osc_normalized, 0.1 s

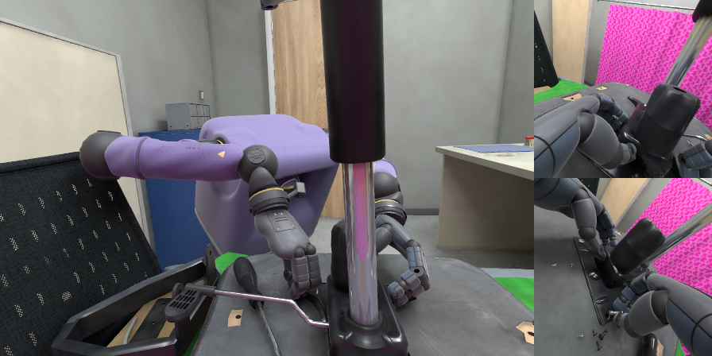R 658 -322 750, 1 -4 -100, 98 -21 2, 2, tips 16 34 105, 26 52 106, 7 52 106. L 744 -245 768, 0 -83 -56, -100 0 0, 35, tips 16 -22 105, 26 -73 106, 7 -73 106. Camera 951 -565 1001, -81 55 -21, 58 82 -6

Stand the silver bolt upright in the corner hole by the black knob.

[-0.006, 0.000, 0.002, 0.011, 0.002, -0.029, 1.00, 0.000, 0.000, 0.000, 0.000, 0.000, 0.000, 0.000, 0.000, 0.000, 0.000, 0.000, 0.000, 0.000, 0.000, 0.000, 0.50, 0.000, 0.000, 0.000, 0.000, 0.000, 0.000, 0.000, 0.000, 0.000]
